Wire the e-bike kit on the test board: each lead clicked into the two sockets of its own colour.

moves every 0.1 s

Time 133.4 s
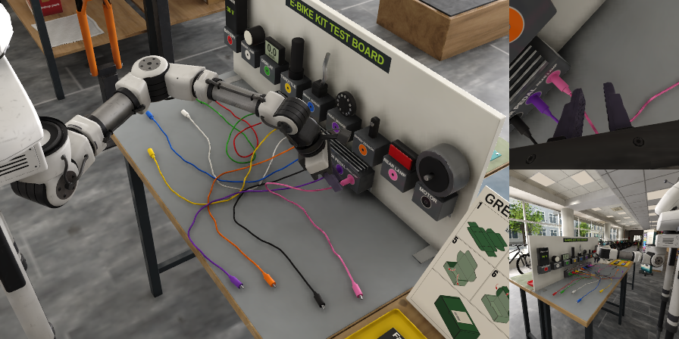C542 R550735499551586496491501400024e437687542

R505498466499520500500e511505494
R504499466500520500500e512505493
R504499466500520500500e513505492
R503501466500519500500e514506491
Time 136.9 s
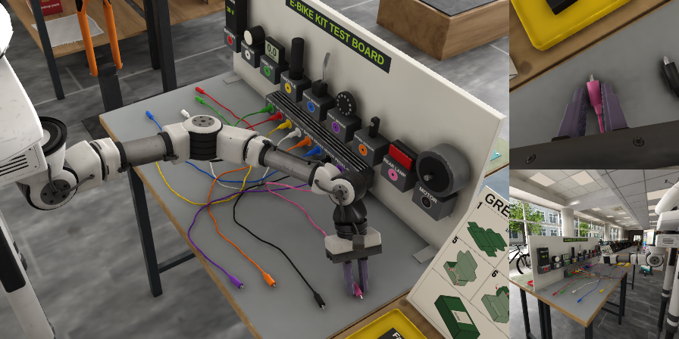C542 R555757438513587452403500474014e468708511

hold
hold
hold
R499499500500499501500
R499493501500498501500
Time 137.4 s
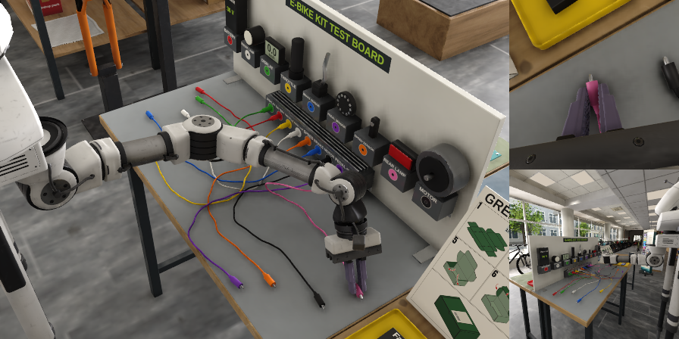C542 R555756438513587452404500473012e468708511

R499481502500495500500
R499467503500492500500
R499458505500489500500e496475510
R500454506500487500500e494471511
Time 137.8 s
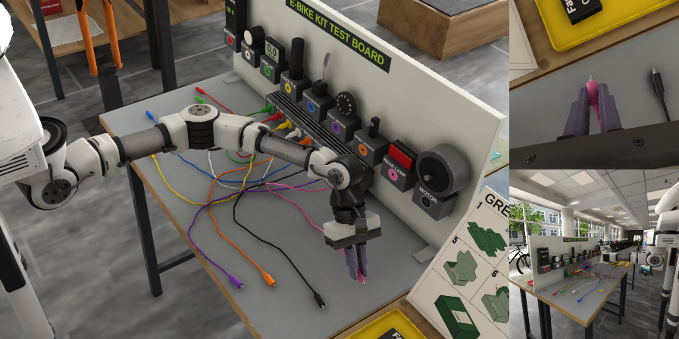C542 R554743439519587454408500462012e467702514

R500457507500485500500e494473510
R502464508500483500500e493475509
R504472510500482500500
R505479511500481500500
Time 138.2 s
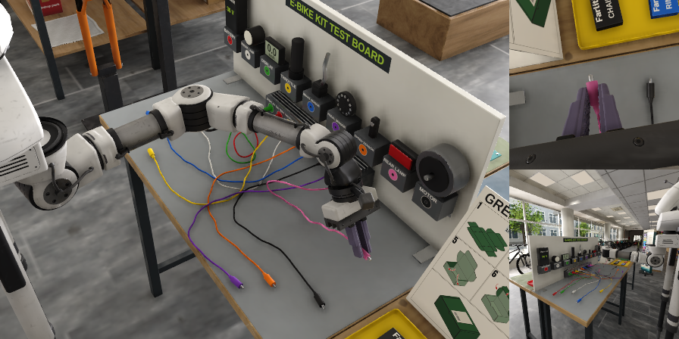C542 R555729443530587460419500441012e464692518

R505482511500481500500
R505484511500481500500
R505484512500481500500e495481503
R505485512500480500500e495480502
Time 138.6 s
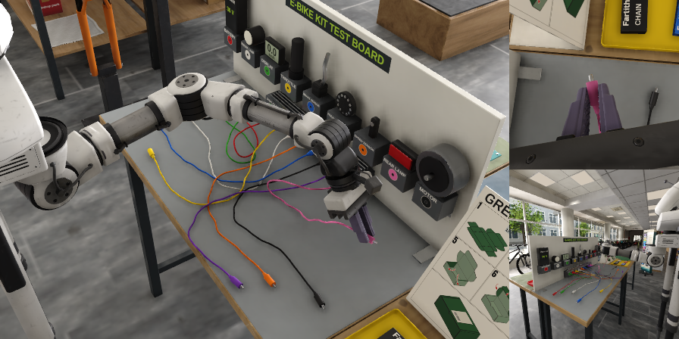C542 R557723448539587469438500421012e462685520

R504484512500480500500e496479500
R504485512500481500500e498482498
R505485513500481500500e498482497
R505486513500481500500e499484496
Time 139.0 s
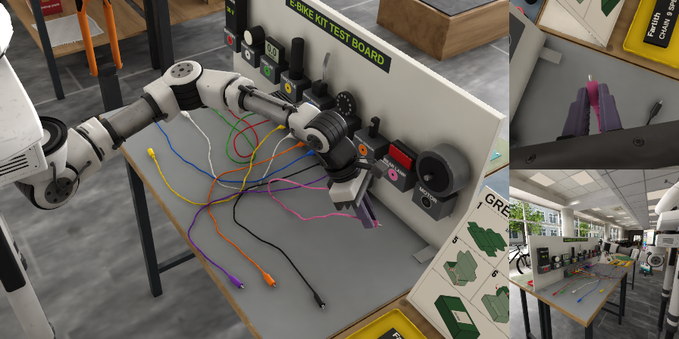C542 R559716453546586481462500408012e461677520

R504487514500481500500e499483495
R504488514500481501500
R505489515500480500500
R505491515501480500500
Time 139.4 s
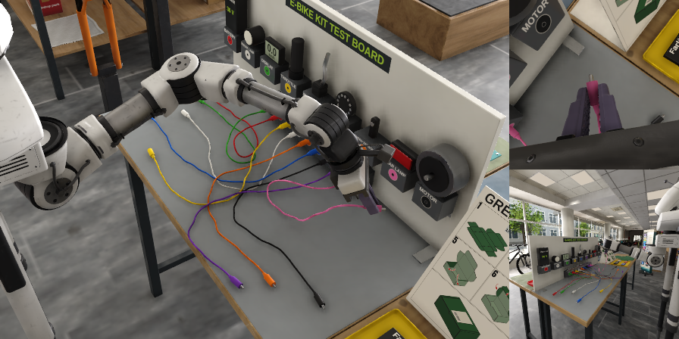C542 R561712458550586494489500401012e460671518

R504493517501481500500
R505494518500481500500e501488493
R505496520500480500500
R505499520500480500500
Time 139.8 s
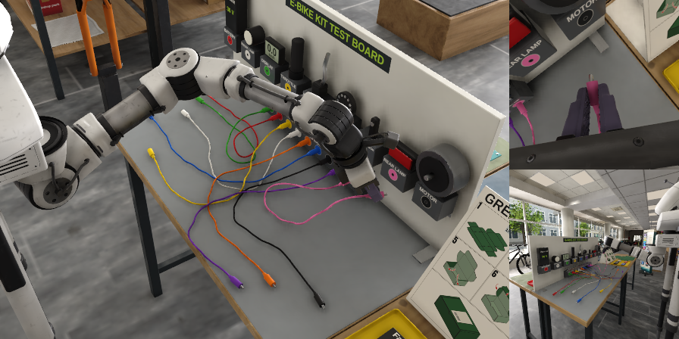C542 R563710466549587508516500401012e461667515

R505502521500481500500
R505506524500481500500
R505511526501481500500e503500495
R504516527500482500500e503502497
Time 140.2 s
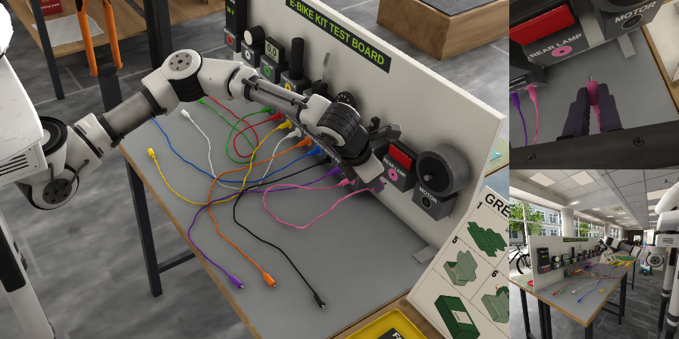C542 R565713476546586521541500409012e462667513

R503517524500485501500
R502514519500490501500
R501509511500495500500
hold
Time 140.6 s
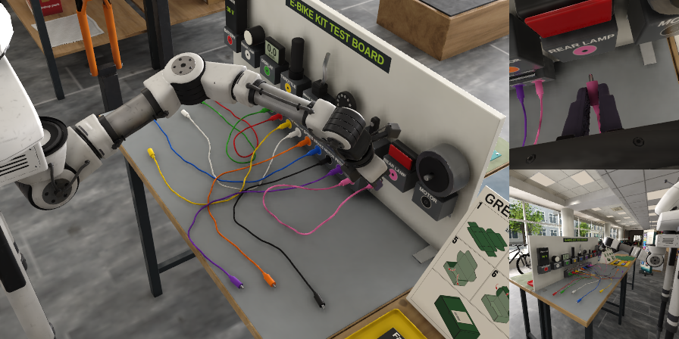C542 R566718482542587526553500415012e463668513

R500501501500499500500
hold
hold
hold
R503499502
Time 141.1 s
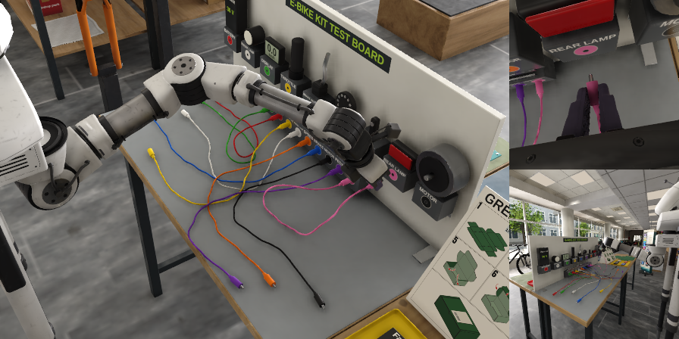C542 R566718482542587527553500415012e463669513

R506499503501500499500
R510499506
R512499507501500498500
R512499508
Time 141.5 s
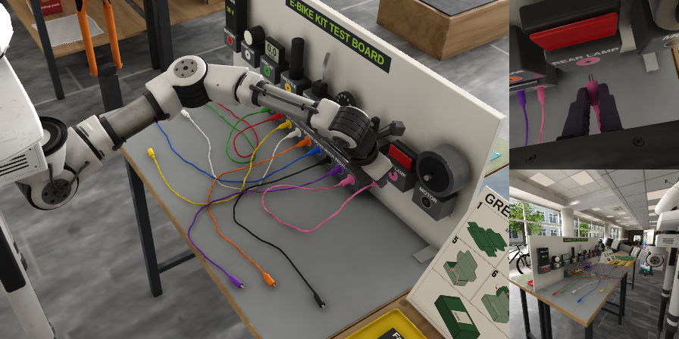C542 R569717484543586527553500415012e464670511

R510499506
R508500505
R507500505
R508500505501500499500
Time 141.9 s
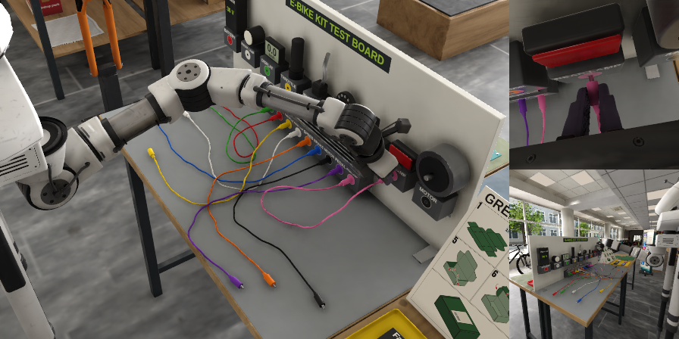C542 R572717486543586527553500415012e466671510

R510501506501500498500e502499496
R510501506502500497500
R509501506
hold
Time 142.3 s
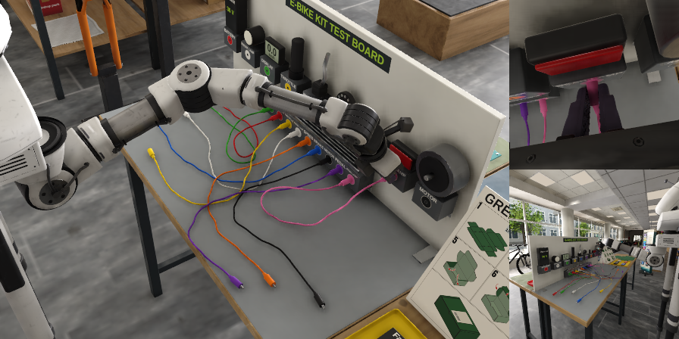C542 R574717487544585528553501415012e466671508

hold
R506501504
R503501502500500498500
R501501501500500499500
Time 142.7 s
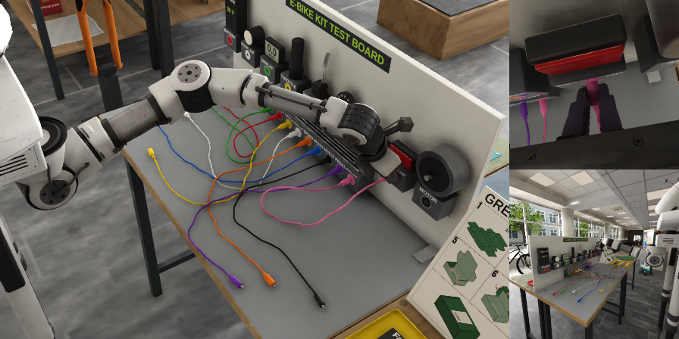C542 R574717487544585528553500415012e466671509

R500501500500500500500
hold
R500501500
hold
hold
R500501500500500500513
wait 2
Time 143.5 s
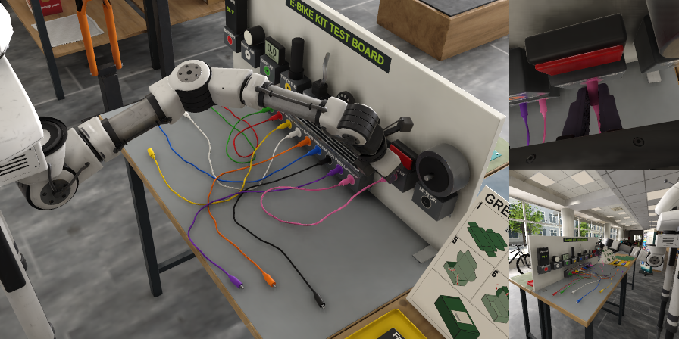C542 R574717487544585528553500415012e466671509

hold
hold
hold
R499497499500501500500
R497494498500504500500
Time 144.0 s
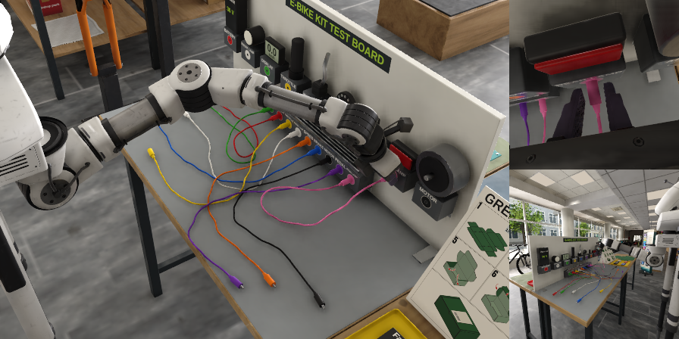C542 R574716487544585528553500415025e466671509

R494489496500508500500
R492483493499512500500
R489480488499516500500
R487483484500519500500e487491514
